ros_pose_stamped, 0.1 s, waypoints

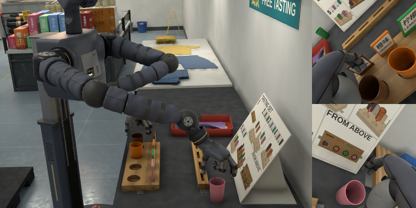R 751 -237 109, 0 0 -100, 99 12 0, 80, tips 15 -1 125, 24 94 126, 7 94 125, -10 40 66, -22 39 60. L 331 -4 94, 0 0 -100, -97 -24 0, 73, tips 15 -3 125, 24 -90 126, 6 -91 126, -10 -40 66, -22 -39 60. Base. Camera 1020 -1343 785, -38 86 -35, 92 39 -4
right_pose: {position: {x: 0.7511, y: -0.2366, z: 0.1086}, orientation: {x: 0.665, y: 0.747, z: 0.000, w: 0.001}}
right_gripper: {position: 0.0797}
right_thumb: {thumb_x: 0.0151, thumb_y: -0.0008, thumb_z: 0.1246}
right_index: {index_x: 0.0239, index_y: 0.0940, index_z: 0.1257}
right_middle: {middle_x: 0.0066, middle_y: 0.0938, middle_z: 0.1251}
right_ring: {ring_x: -0.0102, ring_y: 0.0401, ring_z: 0.0660}
right_little: {little_x: -0.0217, little_y: 0.0387, little_z: 0.0596}
left_pose: {position: {x: 0.3311, y: -0.0043, z: 0.0941}, orientation: {x: 0.787, y: -0.617, z: 0.000, w: 0.001}}
left_gripper: {position: 0.0725}
left_thumb: {thumb_x: 0.0152, thumb_y: -0.0029, thumb_z: 0.1245}
left_index: {index_x: 0.0237, index_y: -0.0902, index_z: 0.1257}
left_middle: {middle_x: 0.0062, middle_y: -0.0906, middle_z: 0.1256}
left_ring: {ring_x: -0.0097, ring_y: -0.0402, ring_z: 0.0659}
left_little: {little_x: -0.0216, little_y: -0.0391, little_z: 0.0597}
base: {forward: 0.0000, left: 0.0000, turn_left: 0.000}

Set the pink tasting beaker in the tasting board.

right_pose: {position: {x: 0.7513, y: -0.2369, z: 0.1060}, orientation: {x: 0.662, y: 0.750, z: 0.000, w: 0.001}}
right_gripper: {position: 0.0791}
right_thumb: {thumb_x: 0.0152, thumb_y: -0.0007, thumb_z: 0.1246}
right_index: {index_x: 0.0238, index_y: 0.0942, index_z: 0.1256}
right_middle: {middle_x: 0.0065, middle_y: 0.0940, middle_z: 0.1251}
right_ring: {ring_x: -0.0103, ring_y: 0.0404, ring_z: 0.0655}
right_little: {little_x: -0.0214, little_y: 0.0387, little_z: 0.0597}
left_pose: {position: {x: 0.3416, y: 0.0050, z: 0.1297}, orientation: {x: 0.787, y: -0.617, z: 0.000, w: 0.000}}
left_gripper: {position: 0.0733}
left_thumb: {thumb_x: 0.0150, thumb_y: -0.0030, thumb_z: 0.1245}
left_index: {index_x: 0.0237, index_y: -0.0904, index_z: 0.1257}
left_middle: {middle_x: 0.0061, middle_y: -0.0908, middle_z: 0.1256}
left_ring: {ring_x: -0.0097, ring_y: -0.0410, ring_z: 0.0652}
left_little: {little_x: -0.0212, little_y: -0.0383, little_z: 0.0591}
base: {forward: -0.0006, left: 0.0000, turn_left: 0.000}
